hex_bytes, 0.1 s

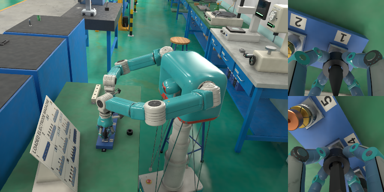R -153 873 1264, 1 100 -1, 20 -2 -98, 31, tips 0 -22 123, 22 0 123, 0 23 123, -22 0 123. L -153 870 1038, -1 100 0, 90 1 -43, 29, tips 0 21 121, 21 0 122, 0 -22 122, -21 0 121. Base. Camera 936, 3 51 86, 100 -7 0

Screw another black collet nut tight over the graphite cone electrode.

80880680180480769CB9C8007EE8038138008028008138027EE8008028008008007FF7FC6BBBE78008138028138007FE8007EC7FD7ED8007FC800800800
